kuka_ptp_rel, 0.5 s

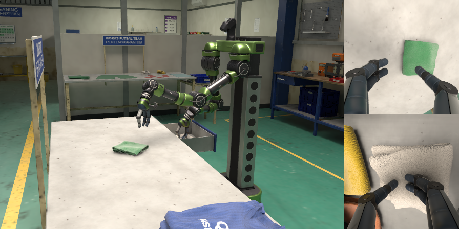R joints -35 -25 122 -28 -55 -143, 369 -86 672, 17 2 -99, -98 -8 -17, 14, tips 0 -16 145, 12 15 147, -12 15 147. L joints 8 53 61 -31 -75 -141, 795 396 932, 11 12 -99, 64 75 16, 56, tips 0 37 145, 12 -36 147, -12 -36 147. Torso joints 488. Base. Camera 1231 2202 1441, -31 -92 -23, -95 32 1

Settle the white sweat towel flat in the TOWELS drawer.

R: PTP_REL {A1 7.46, A2 -2.73, A3 1.53, A4 6.38, A5 4.70, A6 -9.10}
R: GRIP(16.7)
L: GRIP(56.8)
